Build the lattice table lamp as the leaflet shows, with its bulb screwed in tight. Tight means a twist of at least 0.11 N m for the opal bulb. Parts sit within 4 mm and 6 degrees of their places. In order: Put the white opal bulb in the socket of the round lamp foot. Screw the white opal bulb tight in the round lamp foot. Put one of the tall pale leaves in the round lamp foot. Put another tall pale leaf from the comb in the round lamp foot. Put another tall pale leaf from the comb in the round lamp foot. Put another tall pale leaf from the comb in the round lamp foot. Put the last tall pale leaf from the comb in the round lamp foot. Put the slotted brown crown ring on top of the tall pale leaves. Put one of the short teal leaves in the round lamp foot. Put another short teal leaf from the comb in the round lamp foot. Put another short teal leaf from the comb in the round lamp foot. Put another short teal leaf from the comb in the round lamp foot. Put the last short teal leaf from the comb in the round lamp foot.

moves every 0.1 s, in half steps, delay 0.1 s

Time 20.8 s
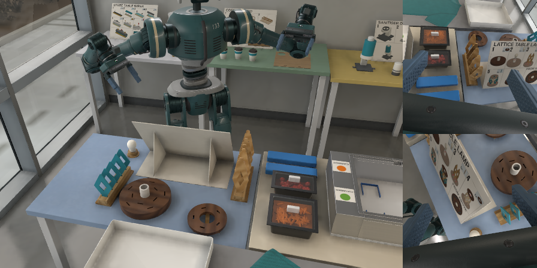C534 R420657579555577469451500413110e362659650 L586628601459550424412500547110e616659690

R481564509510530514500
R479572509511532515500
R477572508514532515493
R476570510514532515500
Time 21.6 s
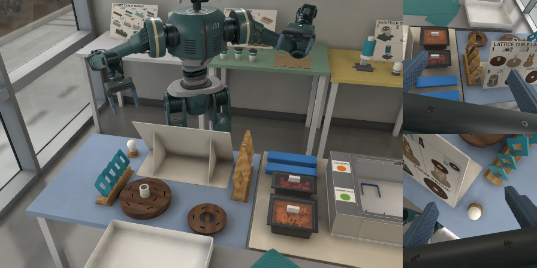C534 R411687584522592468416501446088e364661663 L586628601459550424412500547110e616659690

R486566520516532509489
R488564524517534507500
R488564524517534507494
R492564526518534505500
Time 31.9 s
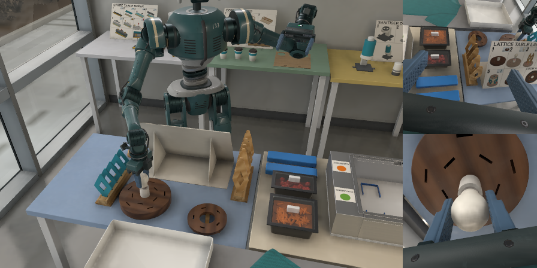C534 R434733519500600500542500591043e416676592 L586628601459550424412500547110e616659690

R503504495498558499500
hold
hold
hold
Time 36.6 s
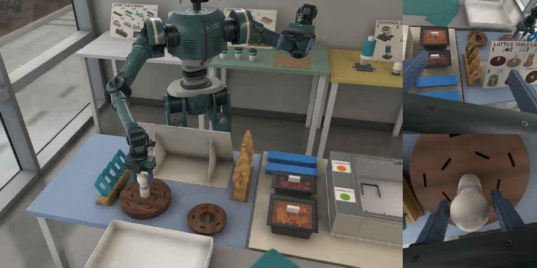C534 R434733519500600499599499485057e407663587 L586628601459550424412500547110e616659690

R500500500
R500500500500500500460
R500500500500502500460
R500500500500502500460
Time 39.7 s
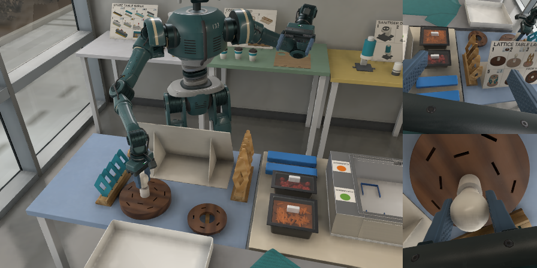C534 R434734519500600500445500416044e408667589 L586628601459550424412500547110e616659690

R500498497498608499500
R500498497500606500500
R500498497500606500500e511514505
R500498497498608499500
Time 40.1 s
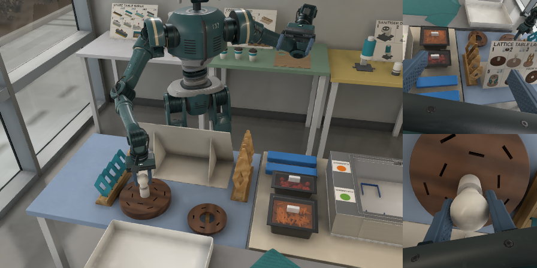C534 R434734519500600500401500490044e409669589 L586628601459550424412500547110e616659690

R500498497498608499500
R500498497498608499500
R500498497498608499500
R500498497498608499500
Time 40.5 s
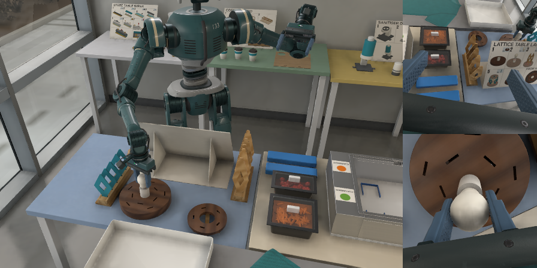C534 R434734519500600500423500563044e411672590 L586628601459550424412500547110e616659690

R500498497498608499500
R500498497498608499500
R500498497498606499500
R498498496498608499500e515514506
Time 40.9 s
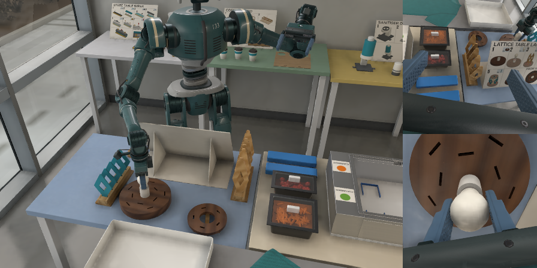C534 R434734519500600500481500598044e413674591 L586628601459550424412500547110e616659690

R498498496498606499500
R497496498498606499500
R498496499497600500500
R498496499499564502500
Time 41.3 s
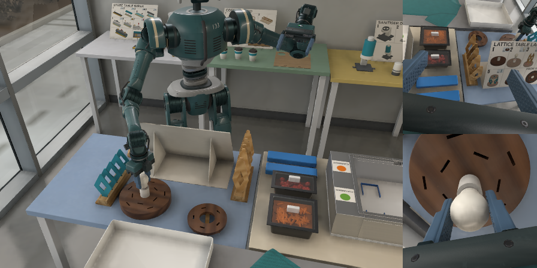C534 R435734519501600500564500577044e416676592 L586628601459550424412500547110e616659690

R498496499500524500500
hold
hold
R498496499499498502514
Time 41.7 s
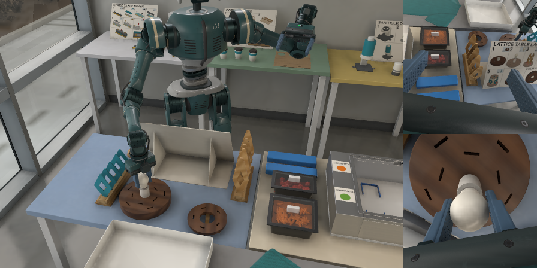C534 R435734519500600500578500563044e417677592 L586628601459550424412500547110e616659690

hold
hold
R500502500500500500500
R500502500500492500500
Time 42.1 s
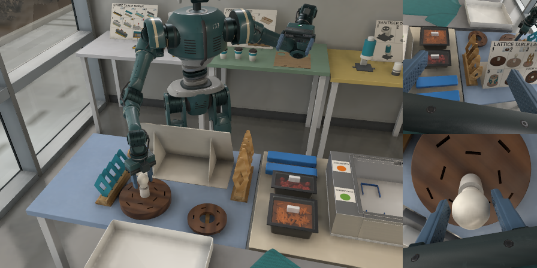C534 R434734519500600499577501564058e417677592 L586628601459550424412500547110e616659690

R502500501500456500500
R500500500500416500500
R500500500500396500500
R500502500500392500500
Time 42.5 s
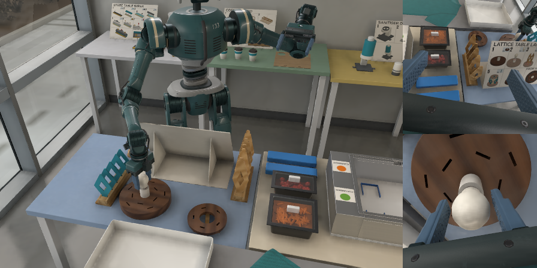C534 R434734518500600499545501589058e415676592 L586628601459550424412500547110e616659690

R500500500500392500500
R500500500500392500500e494492498
R500500500500392500500
R499500502500392500500
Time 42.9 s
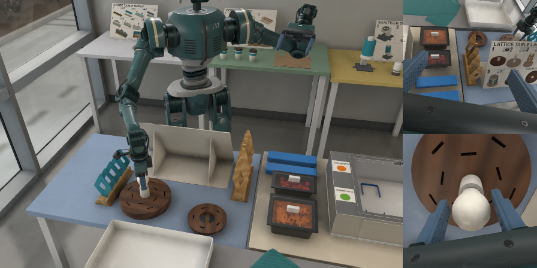C534 R434734518501600499468501595058e413673591 L586628601459550424412500547110e616659690

R499500502499392502500
R500500500499392502500
R501500498500392500500
R500500500500394500500
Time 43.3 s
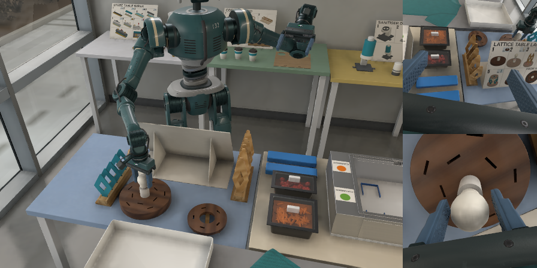C534 R434734519500600499410501544058e411671590 L586628601459550424412500547110e616659690

R500500500500392500500
R500500500500394500500
R500500500500392500500e497496498
R499500502500392500500
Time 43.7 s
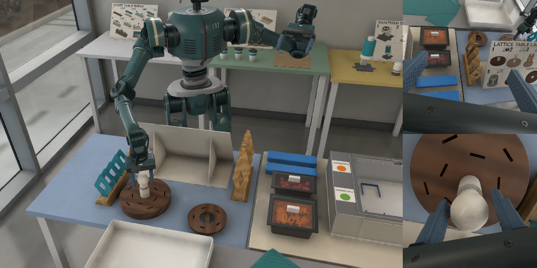C534 R434734519500600499406500467058e409669589 L586628601459550424412500547110e616659690

R500500500500394500500
R500500500499394502500
R500500500499394502500
R500500500500392500500
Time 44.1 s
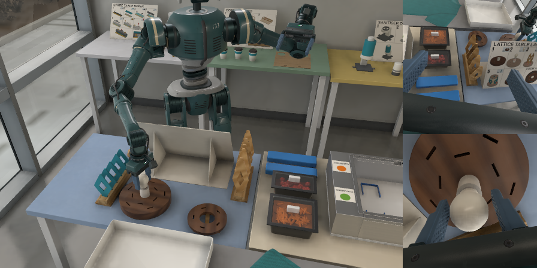C534 R434734519500600499457499410058e408667589 L586628601459550424412500547110e616659690

R500500500500392500500
R500500500500392500500
R500498500500394500500
R500500500502394501500
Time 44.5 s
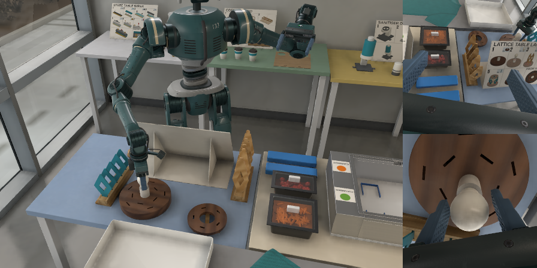C534 R434734519500600499534499406058e407665588 L586628601459550424412500547110e616659690

R500500500502392501500e503498500
R500500500500392500500
R500500500500392500500
R500500500500400500500
